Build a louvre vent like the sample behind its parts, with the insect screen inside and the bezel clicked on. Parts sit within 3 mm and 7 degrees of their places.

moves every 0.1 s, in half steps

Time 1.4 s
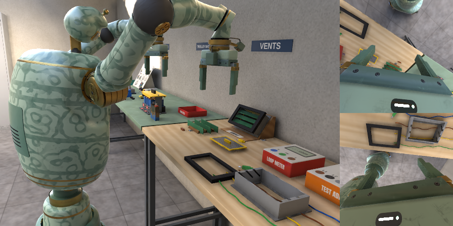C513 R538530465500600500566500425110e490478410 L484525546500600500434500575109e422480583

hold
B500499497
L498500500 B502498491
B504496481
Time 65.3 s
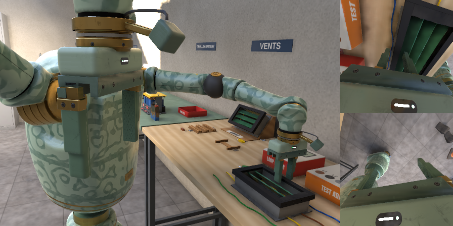C513 R482530330500600500470500404110e411478343 L590595442500600500407500463036e542529494

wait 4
L500496500
L500494500
L500492500
L500490500
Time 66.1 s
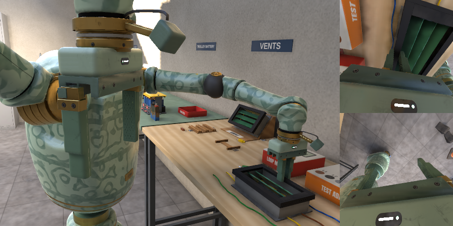C513 R482530330500600500470500404110e411478343 L591595442500600501407500463015e542528494

hold
hold
hold
L496498501
L496502501498498502515
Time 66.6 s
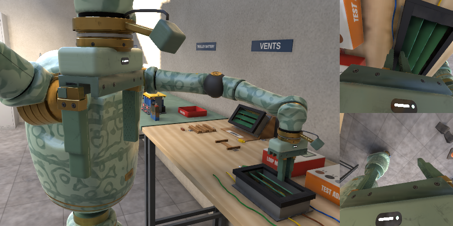C513 R482530330500600500470500404110e411478343 L591594442500600501407501463015e542528494

hold
L498500502500500500500
hold
L500498500
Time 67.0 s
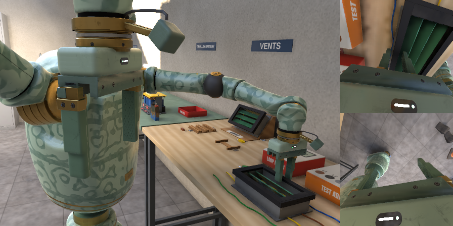C513 R482530330500600500470500404110e411478343 L590595442500600500407500462030e542528494

L500478500
L498452502500500500506
L495426505
L492410511500500500526
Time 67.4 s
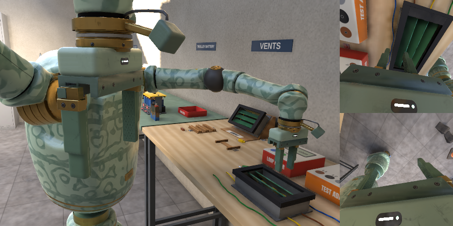C513 R482530330500600500470500404110e411478343 L590583442500600500407500462050e542523496

L483406521
L475408532500500500532
L467416542
L462422545500500502518
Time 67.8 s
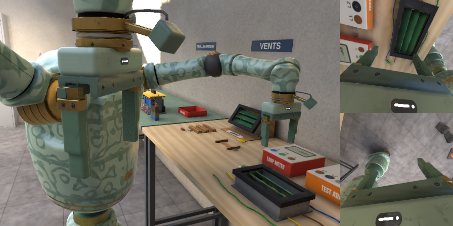C513 R482530330500600500470500404110e411478343 L584565449501600500407501462107e542511506

L467438538
L476454528
L487478516
L495492505
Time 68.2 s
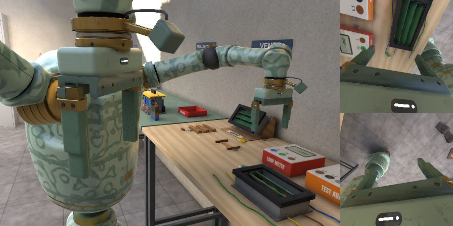C513 R482530330500600500470500404110e411478343 L580557454500600500407500462109e541504515

hold
hold
hold
hold
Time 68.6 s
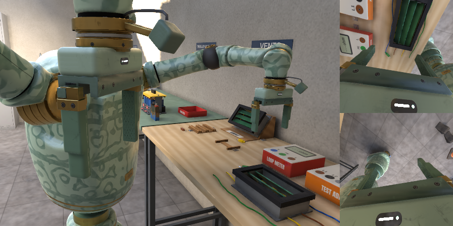C513 R482530330500600500470500404110e411478343 L580557454500600500407500462109e541504515

hold
hold
hold
hold
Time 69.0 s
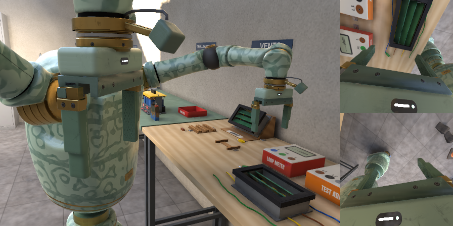C513 R482530330500600500470500404110e411478343 L580557454500600500407500462109e541504515

done
